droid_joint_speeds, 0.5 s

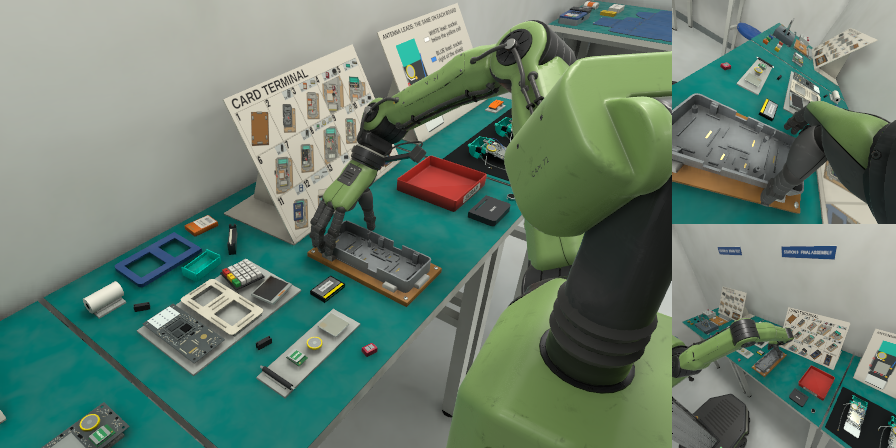R joints -38 133 88 56 75, 478 -339 860, -3 2 -100, 25 97 1, 96, tips 15 -11 123, 21 104 125, 4 104 125, -13 105 122. Torso joints 503. Base. Camera 59 341 1443, 45 -69 -57, -83 -55 0

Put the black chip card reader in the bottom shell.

[0.01, 0.00, 0.00, 0.00, 0.01, 0.00, 0.000, 0.000, 0.000, 0.000, 0.000, 0.000, 0.000, 0.000, 0.000, 0.000, 0.000, 0.000, 0.013, 0.000, 0.000, 0.000]
